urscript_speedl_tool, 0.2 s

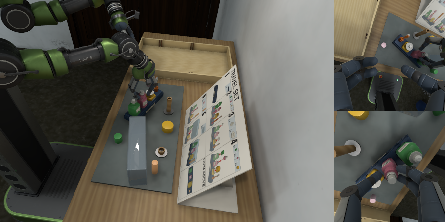R -69 613 689, -6 100 -2, -92 -6 -39, 29, tips 0 -24 146, 12 22 147, -12 22 147. L -123 508 861, 39 91 -17, 9 -22 -97, 42, tips 0 30 129, 12 -29 130, -12 -29 130. Base. Camera 713, 3 72 70, 100 -5 0

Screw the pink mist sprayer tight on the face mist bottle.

speedl(in_tool([0.000, 0.000, 0.000, 0.00, 0.00, 0.00]), a=5) # right
rq_move(215) # right
set_thumb([0.000, 0.022, 0.000]) # right
set_index([0.000, -0.025, 0.000]) # right
set_middle([0.000, -0.025, 0.000]) # right
speedl(in_tool([0.000, 0.000, 0.000, 0.00, 0.00, 0.00]), a=5) # left
rq_move(171) # left
set_thumb([0.000, 0.000, 0.000]) # left
set_index([0.000, 0.000, 0.000]) # left
set_middle([0.000, 0.000, 0.000]) # left
set_base([0.000, 0.000, 0.00])
